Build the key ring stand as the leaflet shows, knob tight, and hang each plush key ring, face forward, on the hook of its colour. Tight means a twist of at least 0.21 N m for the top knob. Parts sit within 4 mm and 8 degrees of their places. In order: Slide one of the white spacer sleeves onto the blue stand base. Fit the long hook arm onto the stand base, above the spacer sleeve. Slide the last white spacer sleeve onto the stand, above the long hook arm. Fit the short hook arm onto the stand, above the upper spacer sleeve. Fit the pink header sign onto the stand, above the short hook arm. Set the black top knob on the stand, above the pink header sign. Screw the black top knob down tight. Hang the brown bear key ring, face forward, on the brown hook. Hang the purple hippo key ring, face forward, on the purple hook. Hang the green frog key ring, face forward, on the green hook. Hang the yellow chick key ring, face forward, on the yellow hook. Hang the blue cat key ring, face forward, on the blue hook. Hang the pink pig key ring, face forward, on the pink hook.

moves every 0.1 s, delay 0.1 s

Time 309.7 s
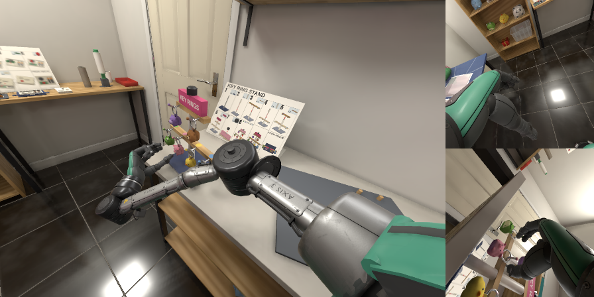C534 R456578355560475576421501562058t515510624i523583625m506583625r490540566l478539559e521547315 L383524200509598518591500458096t515512623i521394624m504394625r487393622l472396602e441524122 E469523

R501457478501484500500
R501463482501487500500
R501473487500490500500
R500481492500494500500
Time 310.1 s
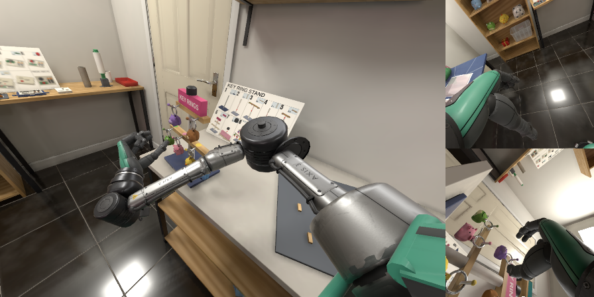C534 R455561347541475588409501542058t515510624i523583625m506583625r490540566l478539559e531537319 L383524200509598518591500458096t515512623i521394624m504394625r487393622l472396602e441524122 E469523

R500490496501497500500
hold
R500500500500500500500
hold
